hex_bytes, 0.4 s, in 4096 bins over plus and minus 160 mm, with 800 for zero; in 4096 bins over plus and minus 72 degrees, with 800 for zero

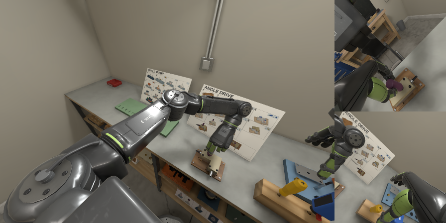R 407 288 155, 0 100 0, 58 0 81, 96, tips 15 -12 123, 21 106 124, 4 106 125, -13 107 122, -28 104 102. L 217 485 299, -1 100 -3, 71 2 70, 20, tips 15 -29 125, 24 -64 125, 7 -64 125, -10 -43 56, -22 -41 51. Base. Head 36 40. Camera 601, 0 64 77, 100 0 0

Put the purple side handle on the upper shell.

8047FD7FE800800800000800800800800800800800800800800800800800800800804807831800800800F1E800800800800800800800800800800800800800800800800800800800800
